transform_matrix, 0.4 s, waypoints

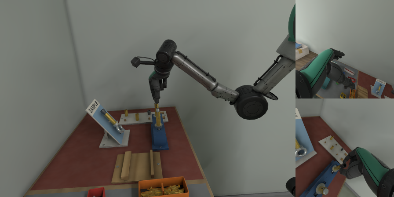R 466 -443 153, 0 -1 -100, 18 -98 1, 10, tips 16 30 124, 16 65 125, 7 45 70, -10 41 62, -21 40 56. L 393 118 569, 49 -63 -60, -82 -56 -8, 96, tips 15 12 123, 21 -106 124, 4 -106 125, -13 -107 122, -28 -104 102. Base. Camera 532 255 398, -4 -94 -33, -100 7 -7
right matrix: 0.984 0.181 0.000 0.466 0.181 -0.984 -0.009 -0.443 -0.002 0.009 -1.000 0.153; gripper: 0.010; thumb: 0.016 0.030 0.124; index: 0.016 0.065 0.125; middle: 0.007 0.045 0.070; ring: -0.010 0.041 0.062; little: -0.021 0.040 0.056
left matrix: 0.285 -0.823 0.492 0.393 -0.535 -0.562 -0.631 0.118 0.796 -0.083 -0.600 0.569; gripper: 0.096; thumb: 0.015 0.012 0.123; index: 0.021 -0.106 0.124; middle: 0.004 -0.106 0.125; ring: -0.013 -0.107 0.122; little: -0.028 -0.104 0.102
base: 0.000 0.000 0.000

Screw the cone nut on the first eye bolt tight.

right matrix: 0.984 0.180 0.000 0.467 0.180 -0.984 -0.009 -0.443 -0.001 0.009 -1.000 0.153; gripper: 0.000; thumb: 0.003 0.038 0.124; index: 0.028 0.058 0.125; little: -0.022 0.040 0.055
left matrix: 0.284 -0.822 0.493 0.394 -0.534 -0.563 -0.631 0.118 0.797 -0.084 -0.599 0.568
base: 0.000 0.000 0.001
